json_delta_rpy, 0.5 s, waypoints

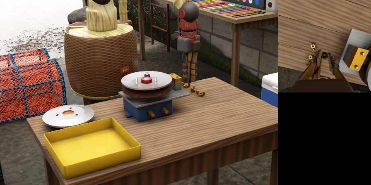R 669 -19 100, 0 0 -100, 5 -100 0, 19. Base. Camera 1846 -1271 727, -71 59 -37, 65 76 -4

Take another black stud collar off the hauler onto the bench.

{"arm": {"position": {"x": 0.1, "y": -1.0, "z": -73.5}, "rotation": {"roll": 0.1, "pitch": -0.4, "yaw": 0.3}, "grip": 0.00}, "base": {"forward": 0.2, "left": 0.7, "turn_left": 0.0}}
